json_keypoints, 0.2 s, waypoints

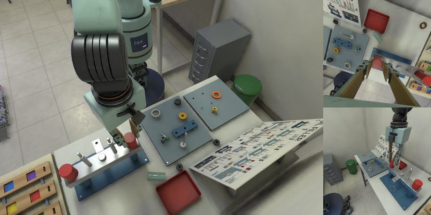R 841 -371 190, 0 0 -100, 20 -98 0, 39. Base. Camera 1126 -412 764, -48 28 -83, 50 86 0
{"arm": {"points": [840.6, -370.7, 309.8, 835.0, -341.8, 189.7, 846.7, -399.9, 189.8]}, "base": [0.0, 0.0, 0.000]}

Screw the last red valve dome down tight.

{"arm": {"points": [839.7, -370.1, 309.9, 838.3, -343.6, 189.8, 841.6, -397.1, 189.9]}, "base": [-0.1, 0.0, 0.000]}
